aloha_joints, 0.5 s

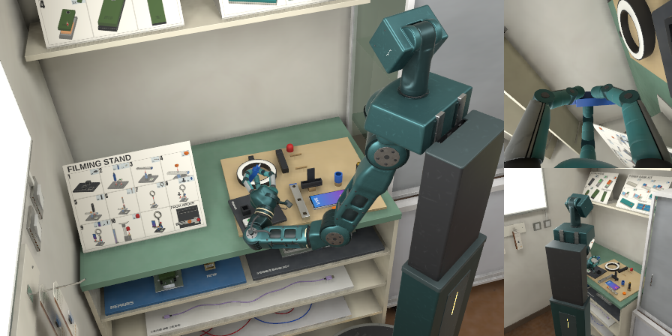R joints -31 15 64 -112 -104 -15, 555 21 157, 84 -53 10, 50 70 -51, 18, tips 0 -15 150, 13 7 150, -19 11 152. Torso joints 671. Base. Camera -513 991 1375, 58 -51 -64, -71 -70 -7
[-0.549, 0.255, 1.121, -1.951, -1.815, -0.256, 0.12, 0.000, -0.015, 0.150, 0.013, 0.007, 0.150, -0.019, 0.011, 0.152, 0.671, 0.000, 0.000, 0.000]

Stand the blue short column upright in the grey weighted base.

[-0.634, 0.183, 1.149, -2.055, -1.663, -0.547, 0.02, 0.000, -0.007, 0.146, 0.001, 0.000, 0.143, -0.001, 0.001, 0.143, 0.671, 0.000, 0.000, 0.000]
